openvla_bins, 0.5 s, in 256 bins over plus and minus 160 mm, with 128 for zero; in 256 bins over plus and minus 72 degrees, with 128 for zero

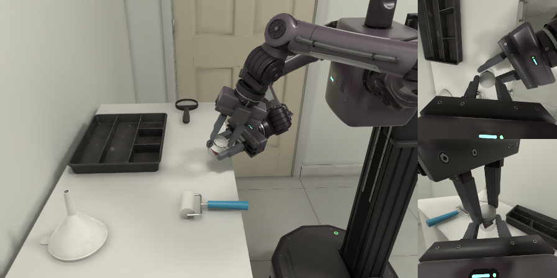R 20 26 873, -81 37 -45, -57 -64 50, 36. L 34 -2 853, -42 75 51, 91 37 20, 36. Camera 530, 0 -87 -50

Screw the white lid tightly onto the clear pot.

128 128 128 128 128 128 62 128 128 128 128 128 128 114
